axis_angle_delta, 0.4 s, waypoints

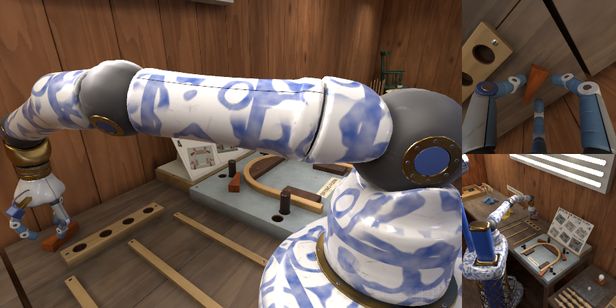R 650 -340 49, 13 -6 -99, 86 -50 14, 49, tips 0 -33 146, 28 16 147, -28 16 146. Base. Camera 283 223 414, -13 -92 -37, -98 17 -6

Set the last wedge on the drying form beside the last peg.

position: 0.2 -0.3 -2.6; rotation: -0.48 -0.70 0.53 0.1; gripper: 4.1; thumb: 0.0 0.4 0.0; index: -0.4 -0.3 0.0; middle: 0.4 -0.2 0.0
base: 0.0 0.0 0.0
